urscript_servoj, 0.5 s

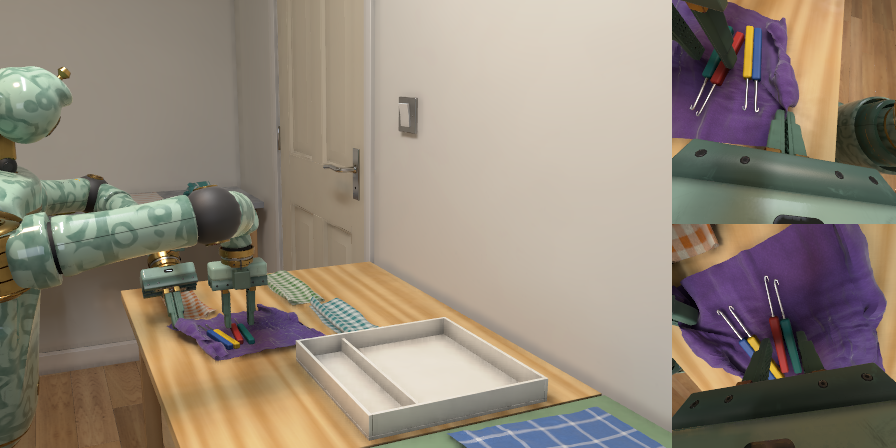R joints 116 5 -106 81 -105 90 -40, 545 21 30, 0 1 -100, 100 -5 0, 35. L joints 99 58 -100 128 -101 46 -39, 436 91 19, 4 -67 -74, -100 0 -5, 2. Torso joints 169. Base. Camera 189 -1307 521, 39 90 -21, 92 -40 -1
servoj([2.0183, 0.0865, -1.8587, 1.4118, -1.8405, 1.5748, -0.7030]) # right
rq_move(173) # right
servoj([1.7254, 1.0056, -1.7392, 2.2387, -1.7617, 0.8055, -0.6764]) # left
rq_move(250) # left
set_torso([0.169])
set_base([0.000, 0.000, 0.0000])

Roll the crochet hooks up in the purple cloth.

servoj([1.9942, 0.0834, -1.8686, 1.4064, -1.8526, 1.5544, -0.6928]) # right
rq_move(246) # left
set_base([0.000, 0.000, -0.0003])
